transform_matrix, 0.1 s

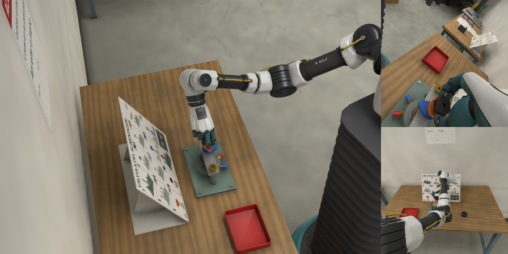R 513 -365 180, 0 0 -100, 22 97 0, 34, tips 15 22 124, 25 71 125, 6 71 125, -10 43 56, -22 42 50. Base. Camera 1062 681 1562, -28 -61 -74, -88 48 -5
matrix: -0.975 0.223 0.001 0.513 0.223 0.975 0.000 -0.365 -0.001 0.000 -1.000 0.180; gripper: 0.034; thumb: 0.015 0.022 0.124; index: 0.025 0.071 0.125; middle: 0.006 0.071 0.125; ring: -0.010 0.043 0.056; little: -0.022 0.042 0.050
base: 0.000 0.000 0.000

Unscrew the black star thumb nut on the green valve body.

matrix: -0.795 0.607 0.000 0.511 0.607 0.795 0.001 -0.366 0.000 0.001 -1.000 0.180; gripper: 0.049; thumb: 0.015 0.014 0.124; index: 0.024 0.080 0.125; middle: 0.006 0.080 0.125; ring: -0.010 0.041 0.058; little: -0.022 0.040 0.053
